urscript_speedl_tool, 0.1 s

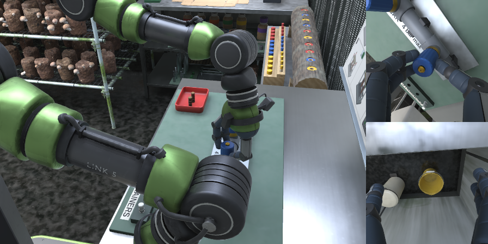R -42 530 294, 0 100 0, 98 0 -21, 126, tips 0 -75 146, 12 74 147, -12 74 147. L 82 503 596, -16 95 26, 46 31 -83, 21, tips 0 19 144, 12 -19 146, -12 -19 146. Base. Camera 617, -2 58 81, 100 4 0

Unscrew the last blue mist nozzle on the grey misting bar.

speedl(in_tool([0.000, 0.000, 0.000, 0.00, 0.00, 0.00]), a=5) # right
rq_move(0) # right
set_thumb([0.000, 0.000, 0.000]) # right
set_index([0.000, 0.000, 0.000]) # right
set_middle([0.000, 0.000, 0.000]) # right
speedl(in_tool([0.000, 0.000, 0.000, -0.01, 0.30, 0.92]), a=5) # left
rq_move(207) # left
set_thumb([0.000, 0.014, 0.001]) # left
set_index([0.000, -0.014, 0.002]) # left
set_middle([0.000, -0.014, 0.002]) # left
set_base([0.000, 0.000, 0.00])
